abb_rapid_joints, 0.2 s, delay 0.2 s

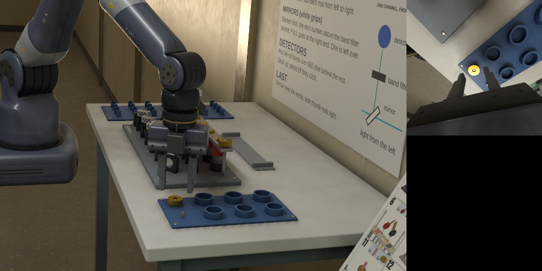R joints 56 41 82 0 57 56, 329 -403 49, 0 0 -100, 92 -38 0, 44. Torso joints 484. Base. Camera 37 -1519 505, 28 91 -29, 96 -27 6
MoveAbsJ [56.2,41.4,81.9,-0.1,56.5,56.2], vmax, fine, tool0;
g_MoveTo 44.1;
Set_torso [483.7];
Set_base [0.0,0.0,0.0];

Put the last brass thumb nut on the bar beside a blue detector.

MoveAbsJ [56.3,42.7,82.5,-0.1,54.6,56.2], vmax, fine, tool0;
